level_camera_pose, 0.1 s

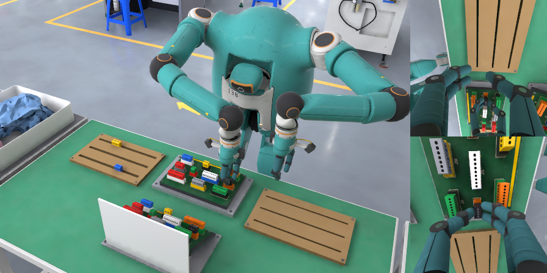R 88 811 903, 3 100 5, 45 -6 89, 10, tips 0 -15 145, 12 12 146, -12 12 147. L 233 739 856, 4 100 6, -48 7 -87, 25, tips 0 22 145, 12 -21 146, -12 -21 147. Base. Camera 880, 1 58 81, 100 -2 0
R522703476503600505545494589010t500500500i500500500m500500500 L558685464504600506452507413025t500500500i500500500m500500500 B500500500

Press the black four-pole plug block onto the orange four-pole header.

R522704476503600505545494589000t500515493i500489496m500488495
